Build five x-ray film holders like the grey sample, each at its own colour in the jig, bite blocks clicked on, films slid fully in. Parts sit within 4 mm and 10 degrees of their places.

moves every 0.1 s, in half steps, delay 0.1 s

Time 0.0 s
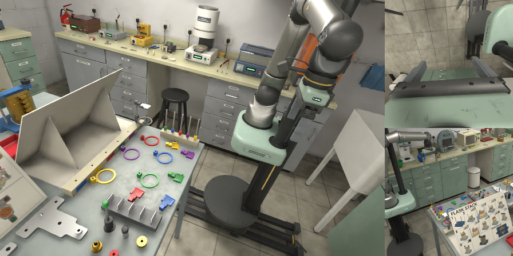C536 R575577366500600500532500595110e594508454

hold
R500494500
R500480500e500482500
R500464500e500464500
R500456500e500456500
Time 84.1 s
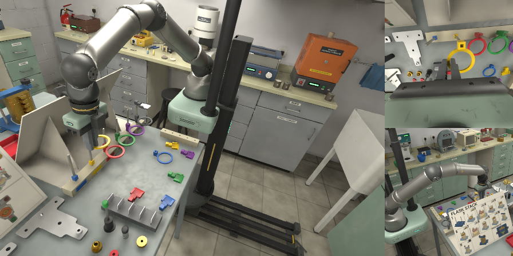C536 R435614365499600497531503595008e463533449

hold
R500502500497500501500
R499504502
R499506502499500502500
R498508499
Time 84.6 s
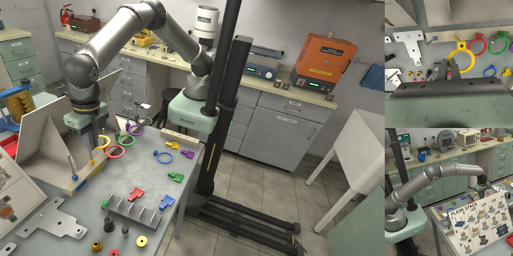C536 R434615365498600496531504595008e463532450

R501510498
R500510500
R500508500
hold
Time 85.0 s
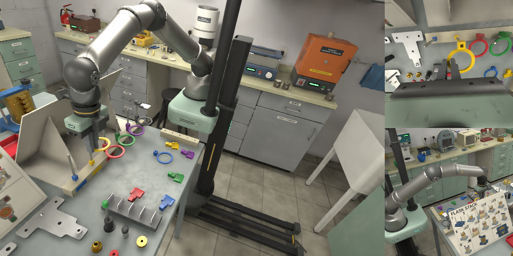C536 R434617365498600496531504595008e463533450

hold
hold
R501514498502500501500
R501532496504500501500
R502548494504500501500
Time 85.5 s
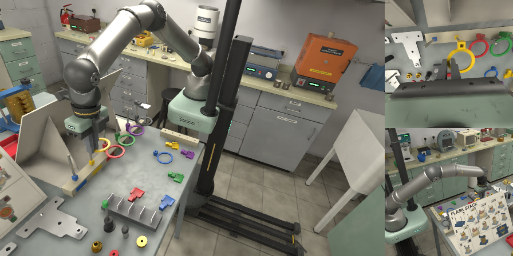C536 R434618365498600497531504595008e462533449

R501556496503500503500
R499558497
R498558499
R498546499
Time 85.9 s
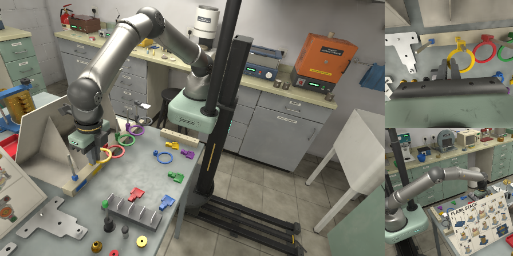C536 R435630364496600499531502595008e462539445

R500532500
R500518500
R500512500
hold
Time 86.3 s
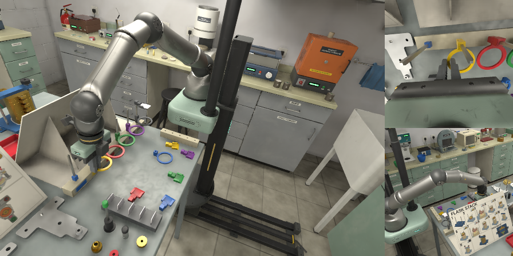C536 R434638364496600499531502595008e461542443

hold
hold
R500500500500500500510
hold
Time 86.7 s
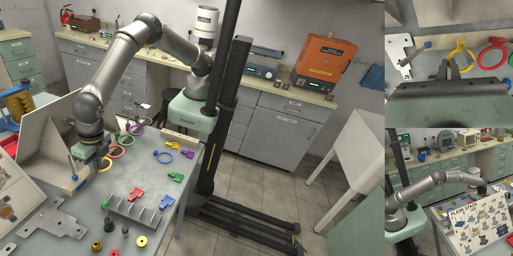C536 R434638364496600499531502595008e461542443

hold
hold
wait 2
R511492499501500498506
R527482500
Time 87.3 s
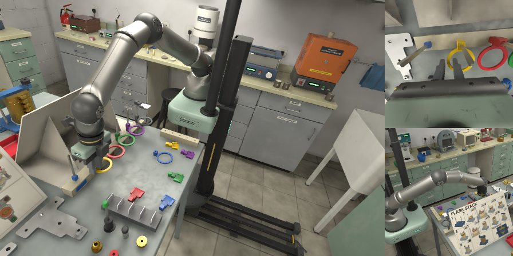C536 R434638364496600499531502595018e461542443

R555472511
R575468528e525442527
R584474554e525432541
R584488574501502498500
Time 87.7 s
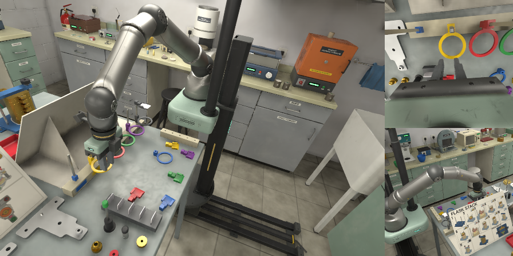C536 R446633366497600499531502595024e465534446

R582500586501500496500
R574512592501500496500
R567524592
R564532585501500496500
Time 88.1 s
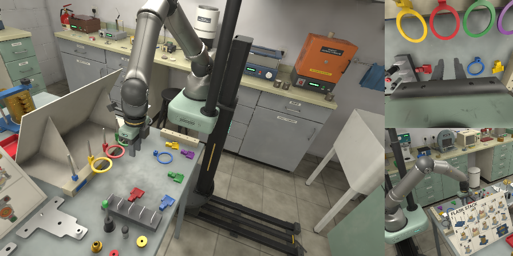C536 R463633384498600499531501595024e472519457

R552536569
R538536552
R526530531
R515520517
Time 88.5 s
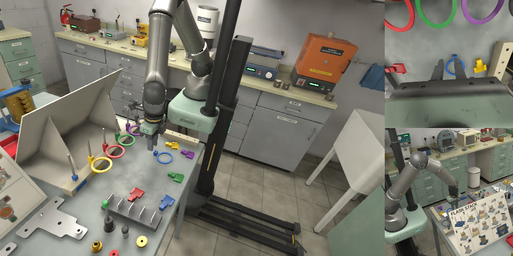C536 R475640400499600499532501595024e477514460

R506510508
hold
hold
hold
hold
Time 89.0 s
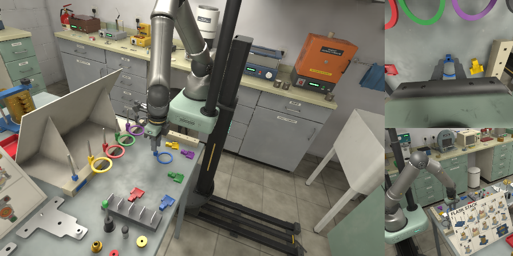C536 R477643402500600500531500595024e477514460

R501512498e489510495
R501522498
R499526497
R501522498
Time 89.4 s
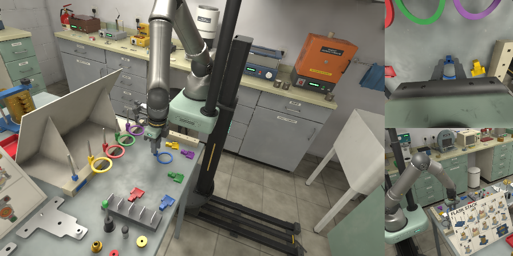C536 R477646402500600500531500595024e475516458

R500516500
R500510500
R500504500
hold
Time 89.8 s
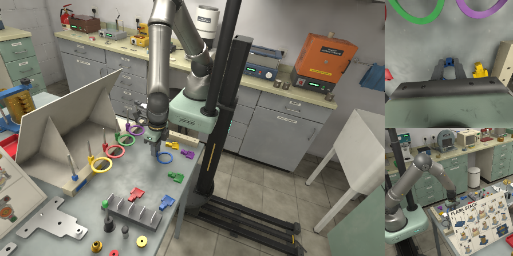C536 R477649402500600500531500595024e475518456

R500500500500500500476
hold
R500500500
hold
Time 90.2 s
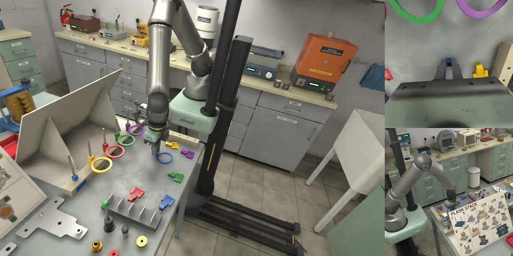C536 R477649402500600500531500595013e475518456

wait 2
R498482499
R494462494
R475442473
R455430450
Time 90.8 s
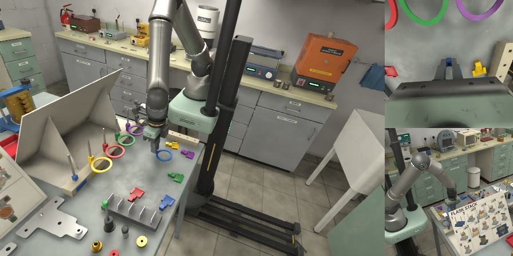C536 R476644401500600500531500595013e475516458

R437428434
R425432424
R419440418
R417448417e465544470
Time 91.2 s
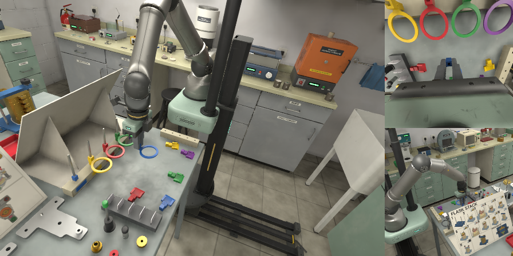C536 R461628385500600500531500595013e472517460

R414452419
R410454419
R407460421
R406466426
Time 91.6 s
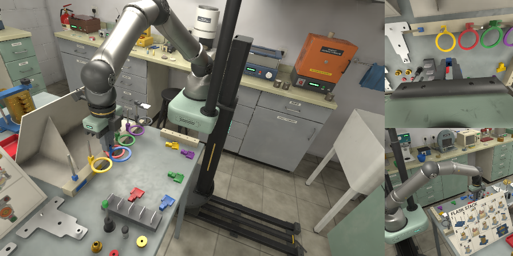C536 R442617367500600500531500595013e465528452

R412474441
R425482458
R446494479
R466502494
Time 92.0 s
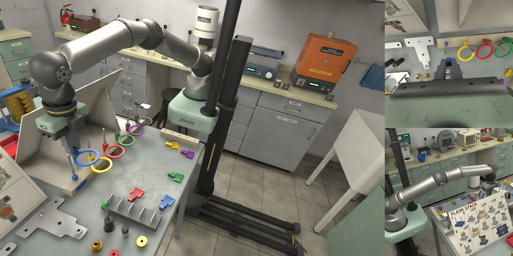C536 R424612356500600500532500595013e462546439

R484500499
hold
hold
hold
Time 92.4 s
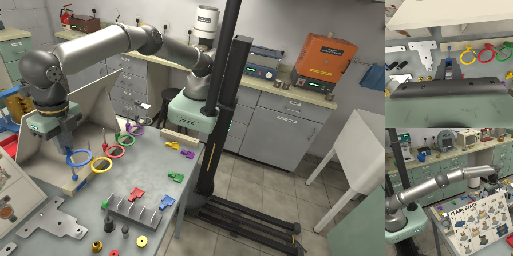C536 R421612356500600500532500595013e461550437

R500504500
R502506501
R501506503
R500506500
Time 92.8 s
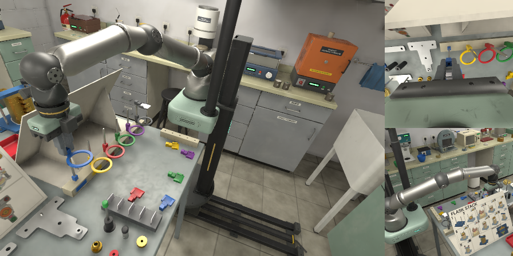C536 R421613356500600500532500595013e461550437

R500510500
R500512500
R500506500
hold
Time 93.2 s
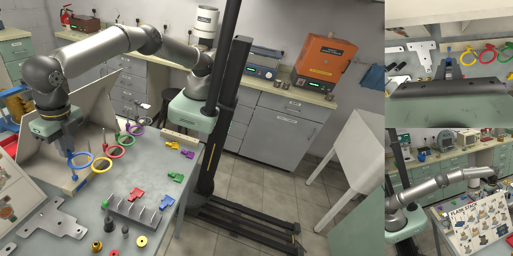C536 R421615356500600500532500595013e461550437

hold
hold
R502514501
R502530501501502503500
R500546500501502504500
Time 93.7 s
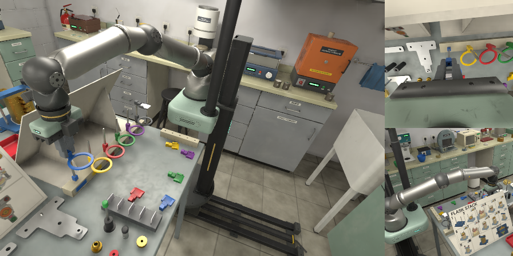C536 R421616356500600500532500595013e461550437

R503556499
R500558500
R498556499e487522500
R498546499
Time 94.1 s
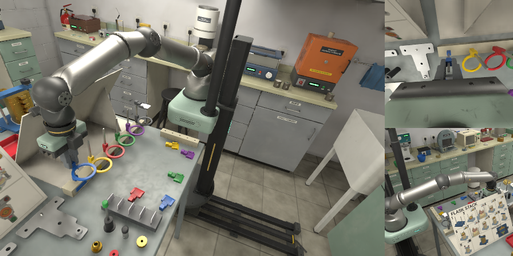C536 R421627356498600500532500595013e460553437

R499532502
R500520500
R500512500
hold
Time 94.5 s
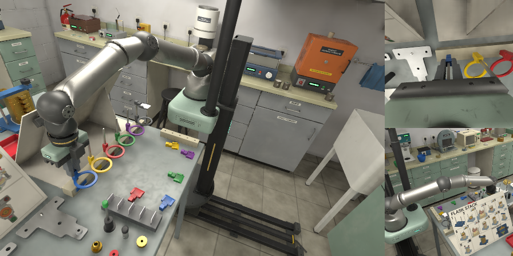C536 R421635356498600500532501595013e458556437

R500500500
hold
hold
R500500500500500500511
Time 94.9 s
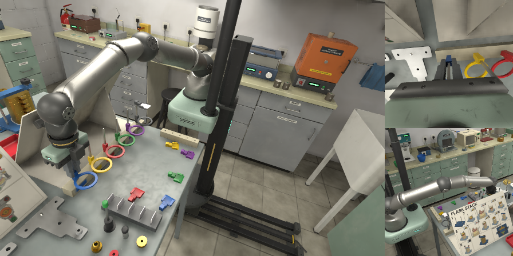C536 R421636356498600500532500595013e458557437

hold
hold
hold
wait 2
R509486497
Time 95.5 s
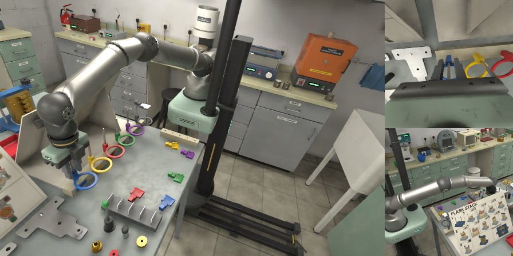C536 R421636356498600500532500595024e458557437

R521468494
R538440491
R552418487
R563400486
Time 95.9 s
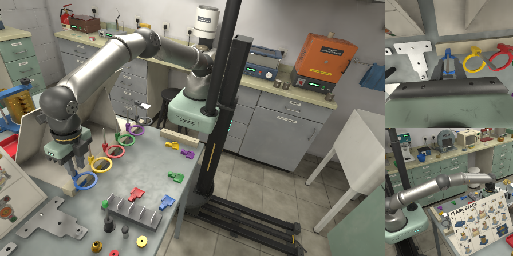C536 R426629355498600500532501595024e461551437

R568396490
R570394499
R573396506e533442521
R576402520e529436534
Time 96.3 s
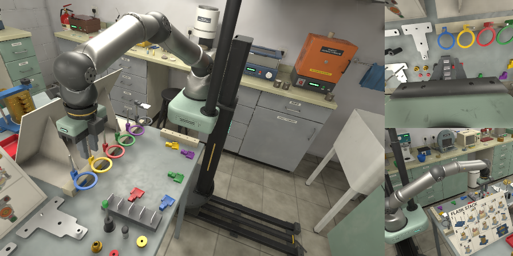C536 R440606353497600500532501595024e469538439

R577414537501500498500
R578440558
R577474575
R571514587501500498500
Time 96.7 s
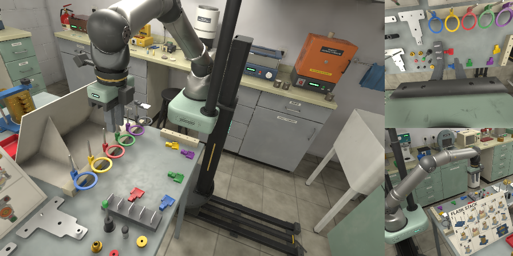C536 R458587361498600500532501595024e476521449

R568546590
R563568587
R561580580
R557586572501500498500
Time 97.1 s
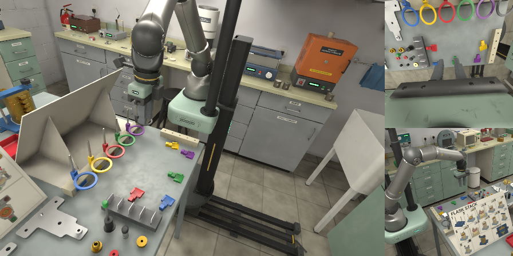C536 R473596380498600500532501595024e484507465

R558590569
R560594563501500498500
R559594558e501504490
R559594554501500498500
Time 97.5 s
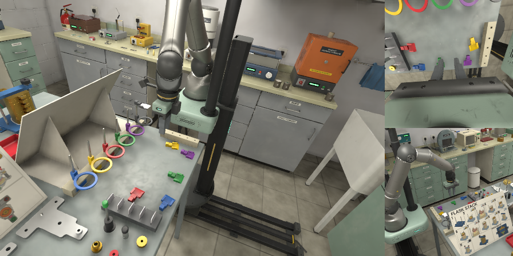C536 R486616395499600500532501595024e488504469

R558592550
R553580540
R543562530
R531544522
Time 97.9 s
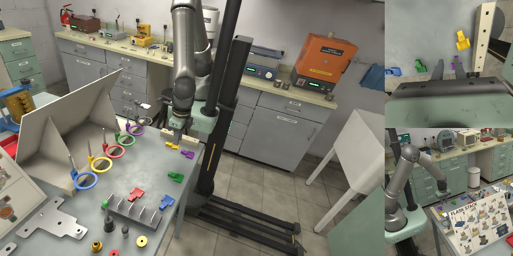C536 R499636406500600500532500595024e489507462

R521528515
R508514507
R501504503
hold
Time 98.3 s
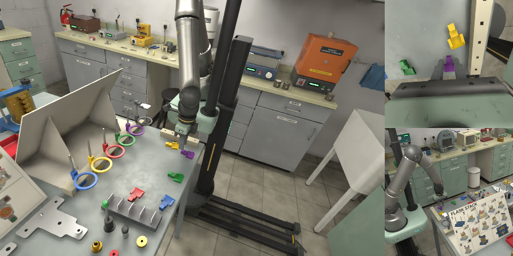C536 R504643409500600500532500595024e491509458

hold
R500514500
R500528500
R501532498
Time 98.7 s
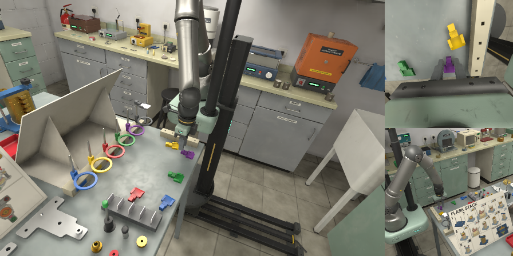C536 R504645409500600500532500595024e491509457

R500528500
R498520499
R500512500
hold
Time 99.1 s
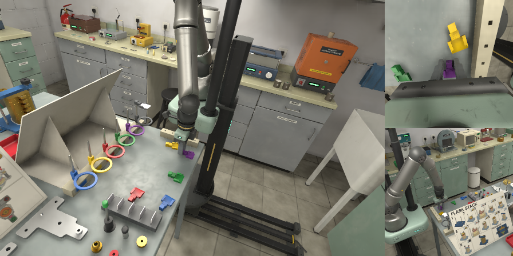C536 R504651409500600500532500595024e491512452

hold
hold
R500500500500500500476
hold
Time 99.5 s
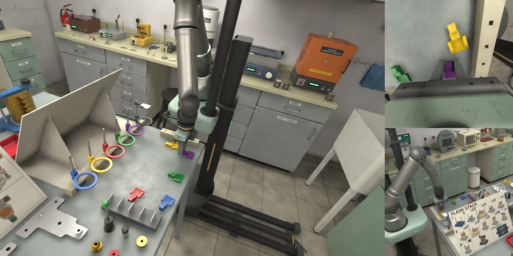C536 R504651409500600500532500595024e491513451

hold
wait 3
R498486499
R493468502
R477444507
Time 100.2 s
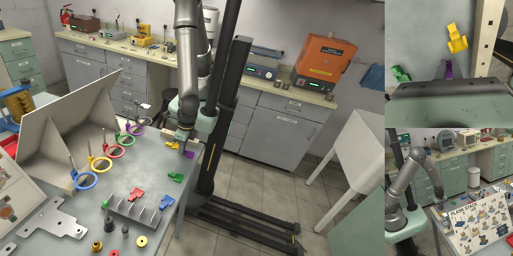C536 R504650409500600500532500595014e491512452

R457426510
R434420515
R419422519502498501500e486468584
R409428524501498503500e491476575
